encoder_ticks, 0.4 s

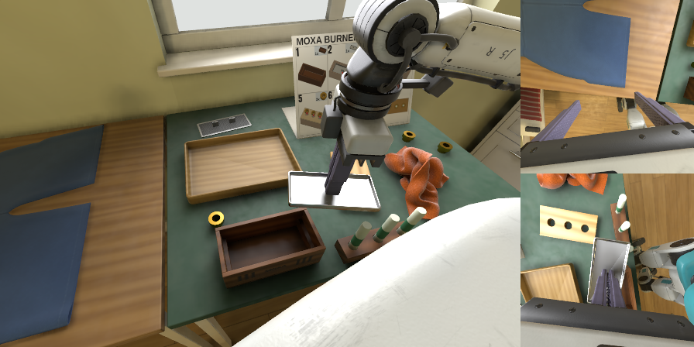R joints 98 76 -81 136 -77 100 6, 301 -289 961, 0 -1 -100, -83 56 0, 3. L joints 106 63 -86 112 104 -105 50, 400 300 1013, 0 0 -100, 0 -100 0, 128. Torso joints 323. Base. Head -30 48. Camera 138 -40 1290, 58 -34 -74, -50 -87 0
3159,2909,1129,3596,1175,3191,2116,3,3256,2770,1071,3318,3230,859,2620,128,323,0,0,2048,1706,2594

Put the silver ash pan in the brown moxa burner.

3098,2701,1101,3601,1107,3130,2173,0,3256,2771,1072,3318,3231,859,2619,128,323,0,0,2048,1706,2594
